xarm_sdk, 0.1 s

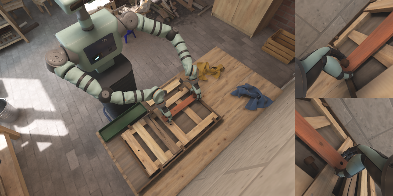R 542 92 81, -1 -8 -100, 100 -4 0, 39, tips 13 14 104, 20 66 105, 5 66 105. L 551 355 61, 0 -8 -100, -100 4 0, 39, tips 12 -13 105, 20 -65 105, 6 -65 105. Base. Camera 823 -211 1085, -41 27 -87, 64 76 -7
right.set_servo_cartesian([542.1, 91.8, 81.2, -179.8, 4.7, 88.0])
right.set_gripper_position(414)
right.move_thumb(12.6, 13.9, 104.1)
right.move_index(20.3, 65.6, 105.2)
right.move_middle(5.3, 65.8, 105.2)
left.set_servo_cartesian([550.8, 355.0, 60.8, -180.0, -4.8, -92.1])
left.set_gripper_position(414)
left.move_thumb(12.1, -13.1, 104.5)
left.move_index(19.7, -64.9, 105.3)
left.move_middle(5.9, -65.1, 105.2)
base.move(0.0, 0.0, 0.0)

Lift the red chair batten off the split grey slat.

right.set_servo_cartesian([541.8, 91.6, 74.3, -179.7, 4.8, 88.1])
right.set_gripper_position(260)
right.move_thumb(13.7, 27.6, 101.5)
right.move_index(19.8, 58.1, 104.2)
right.move_middle(5.1, 59.2, 103.1)
left.set_servo_cartesian([550.6, 353.6, 53.8, -179.9, -4.8, -92.2])
left.set_gripper_position(260)
left.move_thumb(14.1, -27.1, 102.5)
left.move_index(19.2, -57.3, 104.4)
left.move_middle(4.9, -58.1, 104.2)
base.move(0.1, 0.0, 0.0)
